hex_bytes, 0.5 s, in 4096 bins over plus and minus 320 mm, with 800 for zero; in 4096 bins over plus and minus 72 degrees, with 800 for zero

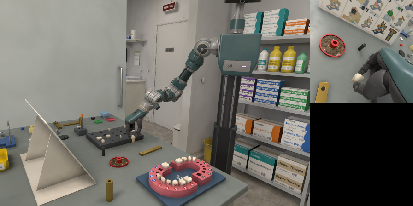R -93 375 937, 0 100 -1, -94 0 -35, 6, tips 15 32 124, 15 63 126, 6 44 63, -10 41 57, -22 42 51. Base. Camera 459, 1 21 98, 100 -4 0

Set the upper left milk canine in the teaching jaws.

BA775C7BC80380D9C8FFF80080080080080080080080080080380A7FB800800800800800800
